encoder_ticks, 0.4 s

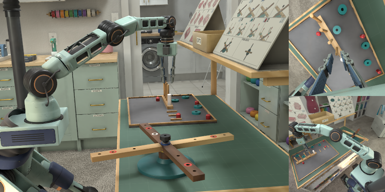R joints -27 57 24 35 -20 90 148, 579 378 894, -1 0 -100, 96 -29 -1, 29. Torso joints 201. Base. Camera 336 -1324 1204, 7 97 -22, 100 -8 -4
1739,2700,2321,2450,1825,3073,3729,29,201,0,0,2048

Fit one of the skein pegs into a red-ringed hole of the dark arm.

1749,2694,2319,2500,1828,3030,3734,29,201,0,0,2048
